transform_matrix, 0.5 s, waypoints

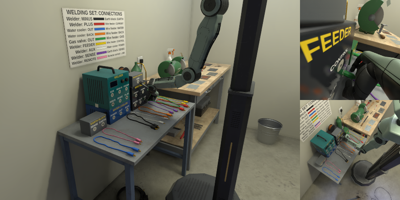R 605 -224 830, 42 0 -91, -2 -100 -1, 17, tips 22 31 129, 23 81 130, 8 53 85, -13 48 76. Base. Camera -163 1213 1480, 43 -83 -37, -89 -46 0
matrix: 0.906 -0.017 0.424 0.605 -0.020 -1.000 0.003 -0.224 0.423 -0.011 -0.906 0.830; gripper: 0.017; thumb: 0.022 0.031 0.129; index: 0.023 0.081 0.130; middle: 0.008 0.053 0.085; ring: -0.013 0.048 0.076
base: 0.000 0.000 0.000

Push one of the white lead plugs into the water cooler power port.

matrix: 0.905 -0.017 0.424 0.575 -0.020 -1.000 0.003 -0.206 0.424 -0.011 -0.906 0.880; gripper: 0.016; thumb: 0.022 0.032 0.129; index: 0.023 0.080 0.131; middle: 0.008 0.052 0.090; ring: -0.013 0.049 0.079
base: 0.000 0.000 0.001
